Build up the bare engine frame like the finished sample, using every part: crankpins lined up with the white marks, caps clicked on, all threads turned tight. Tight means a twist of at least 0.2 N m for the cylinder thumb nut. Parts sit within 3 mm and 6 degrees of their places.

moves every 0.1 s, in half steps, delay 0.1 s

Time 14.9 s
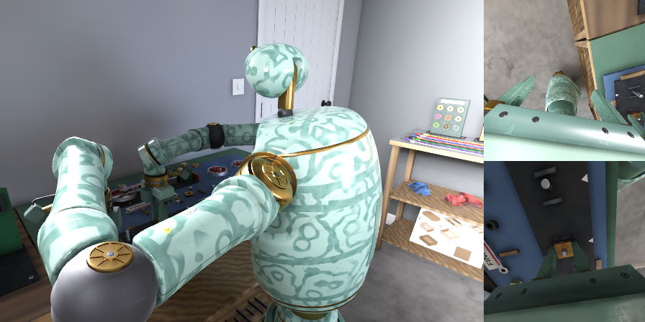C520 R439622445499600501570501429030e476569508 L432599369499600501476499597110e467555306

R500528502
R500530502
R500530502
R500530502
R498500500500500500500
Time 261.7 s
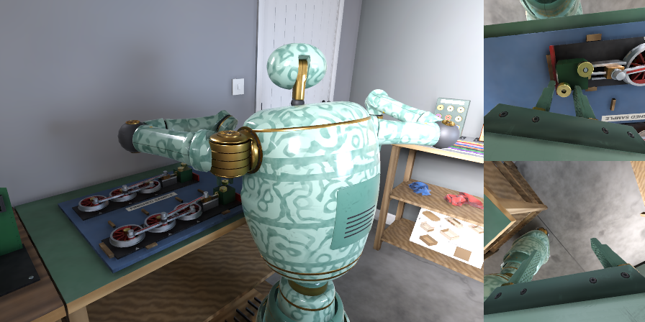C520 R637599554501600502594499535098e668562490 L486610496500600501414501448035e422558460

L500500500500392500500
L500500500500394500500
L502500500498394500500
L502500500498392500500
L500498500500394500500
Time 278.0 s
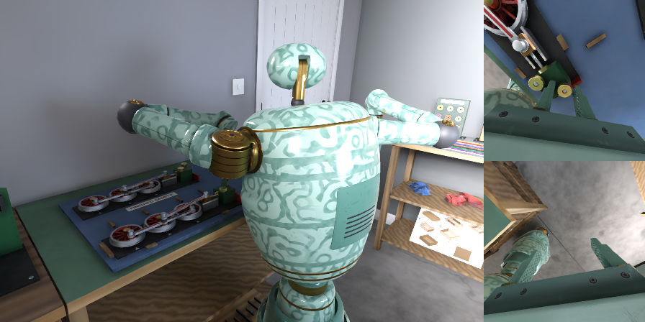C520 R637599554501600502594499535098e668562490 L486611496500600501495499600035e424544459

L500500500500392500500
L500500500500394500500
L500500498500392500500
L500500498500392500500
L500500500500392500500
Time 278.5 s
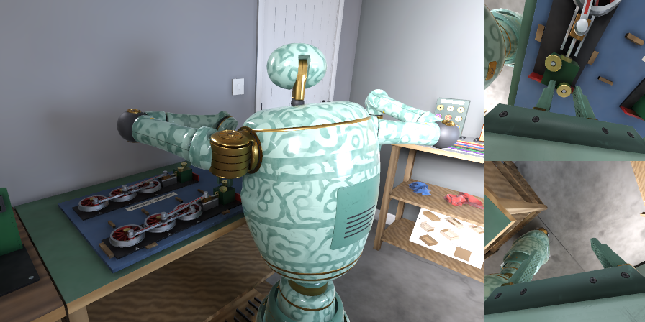C520 R637599554501600502594499535098e668562490 L486611496501600501414500550035e423551459

L502498500498392500500
L502498500498392500500
L500500500500392502500
L500500500500392502500
L500500500500394500500
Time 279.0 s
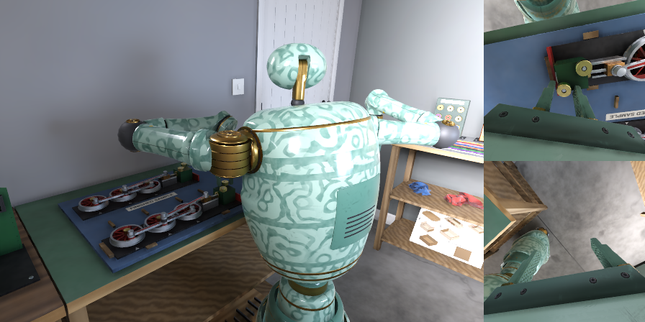C520 R637599554501600502594499535098e668562490 L486611496500600501411501455035e422558460

L500500500500392500500
L500500500500392500500
L501500498500394500500
L501500498500394500500
L500500500500392500500
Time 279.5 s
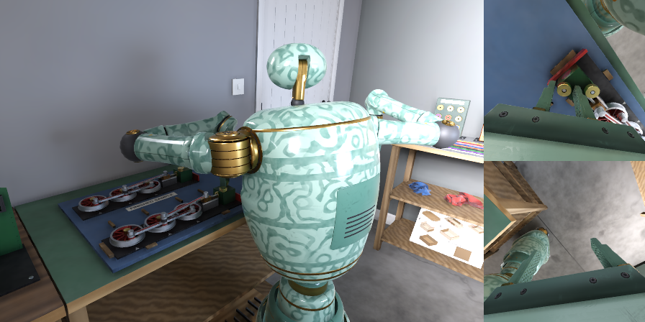C520 R637599554501600502594499535098e668562490 L486611496501600501488501401035e423566460

L500500500500394500500
L500500500500394500500
L502500500498392500500
L501500498498412500500
L500500500500456500500
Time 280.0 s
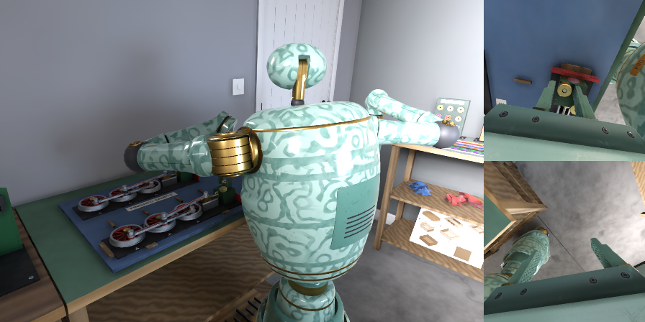C520 R637599554501600502594499535098e668562490 L486611496501600501577500436035e425575461

L500498500
L500498498500498500500
hold
hold
L500500500500502500465
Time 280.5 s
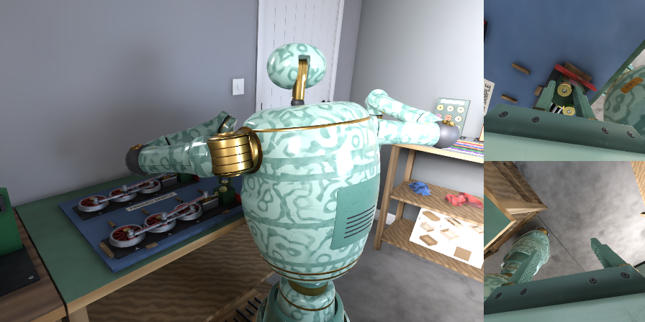C520 R637599554501600502594499535098e668562490 L486610496501600501588500453035e425576461

hold
hold
hold
L500500500500520500500
L500500500500560500500
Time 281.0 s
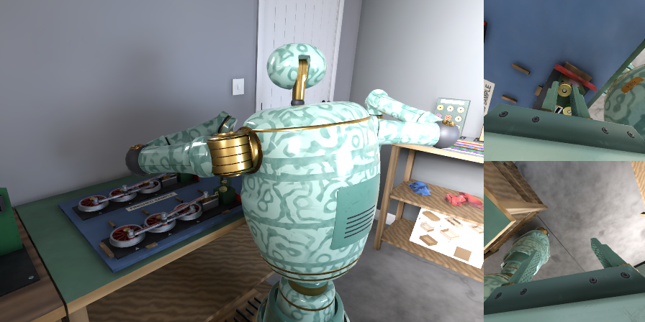C520 R637599554501600502594499535098e668562490 L486611496501600501588500452023e425576461

L500500500500594500500
L500500500500606500500
L500500498500606500500
L500500498500608500500
L500500498500608500500
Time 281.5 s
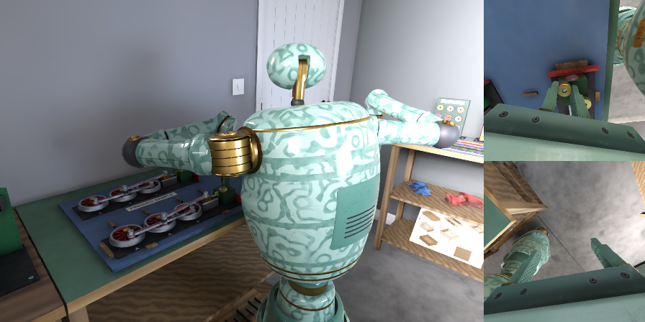C520 R637599554501600502594499535098e668562490 L486611496501600501528500404023e423569461

L500500498500606500500
L500500498502606500500
L500500498502608500500
L500500498500608500500
L500500498500608500500
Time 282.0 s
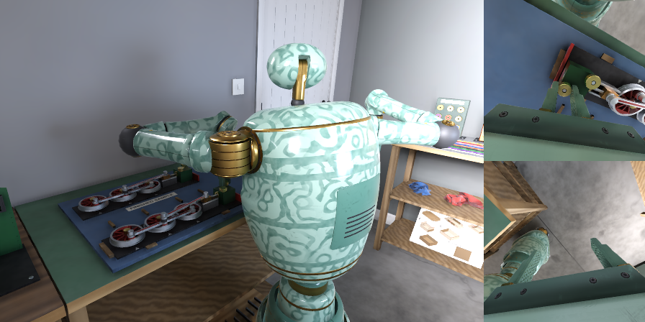C520 R637599554501600502594499535098e668562490 L486611496501600501436501423023e422560460

L500500498500608500500
L499500496502606500500
L499500496502606500500
L499500496500608500500
L499500496500608500500
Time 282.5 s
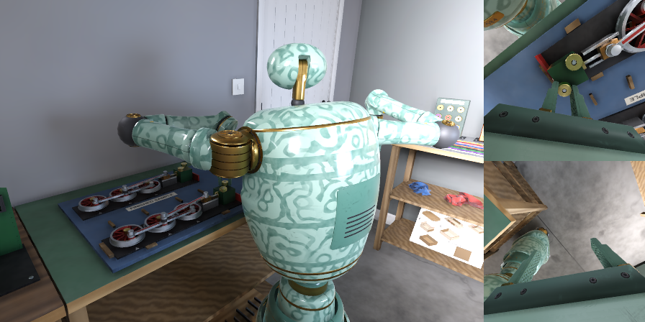C520 R637599554501600502594499535098e668562490 L486611496501600501401500512023e422552460

L499500496500606500500
L499500496500608500500
L497500497500608500500
L497500497500608500500
L497500497500608500500
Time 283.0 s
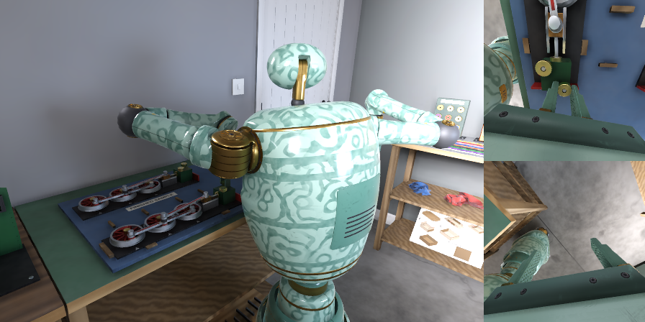C520 R637599554501600502594499535098e668562490 L486611496501600501455500589023e423546460

L498500499500606500500
L498500499500608500500
L498500499502608500500
L498500499502608500500
L498500499502608500500
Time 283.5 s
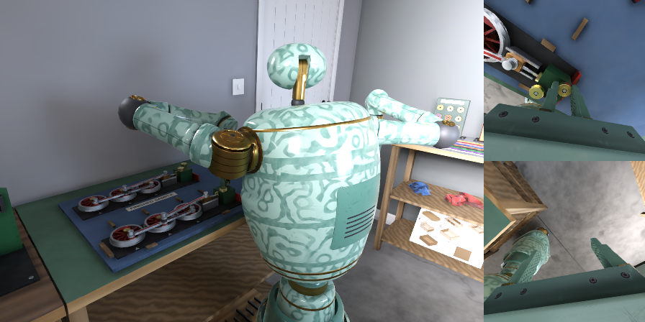C520 R637599554501600502594499535098e668562490 L486611496501600501550499586023e425540460

L498500499502606501500
L498500499502606501500
L498500499500610500500
L498500499500608500500
L498500499500608500500
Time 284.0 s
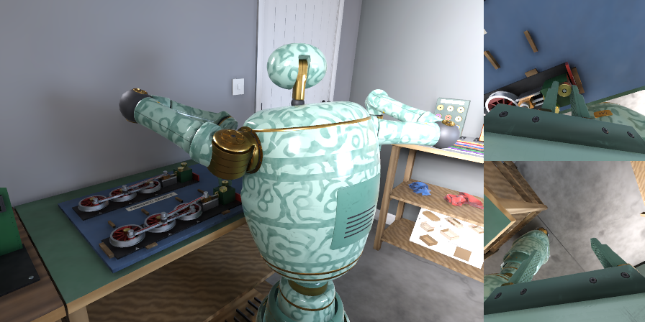C520 R637599554501600502594499535098e668562490 L486611496501600501600499506023e426535459

L498500499500586500500
L498500499500548500500
L500500500500498500500
hold
hold
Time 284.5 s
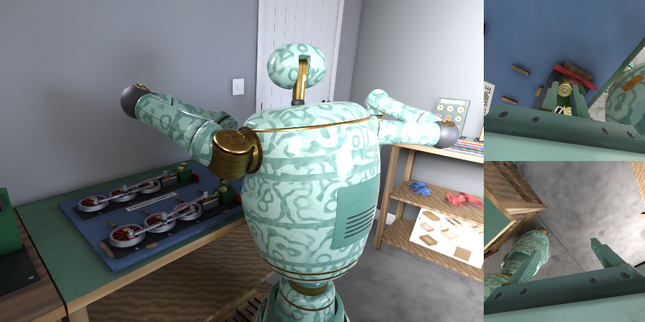C520 R637599554501600502594499535098e668562490 L486611496501600500588500452023e427533459

hold
hold
L500500498500508500500
L500500498500518500500
L500500500500518500500
hold
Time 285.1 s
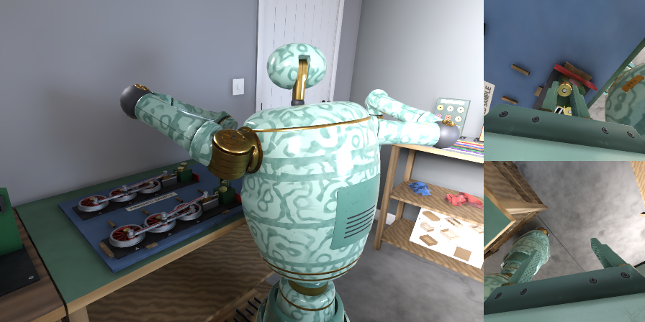C520 R637599554501600502594499535098e668562490 L486611496500600500586500449023e427533459

hold
hold
hold
L500498500500504500511
hold
hold
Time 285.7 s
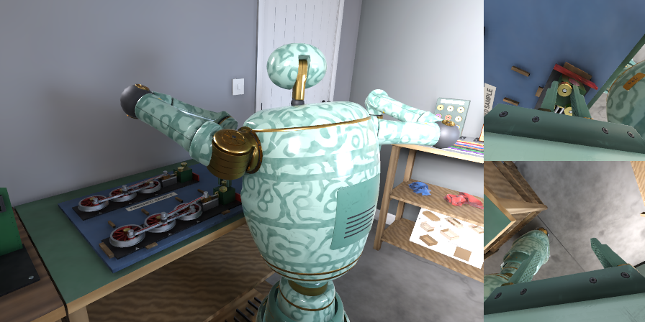C520 R637599554501600502594499535098e668562490 L486611496500600500585500447034e427533460

hold
hold
hold
L500484498
L500472498e512462489
L500478500e520444489
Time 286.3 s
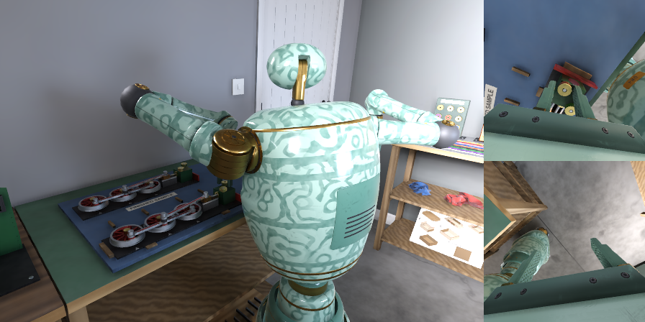C520 R637599554501600502594499535098e668562490 L486610496500600500584500446034e427532459

Le528442495
Le531448499
L498492499500498500516e525454492
L493470496502492500500e524444472
L490452494502486500500e521444458
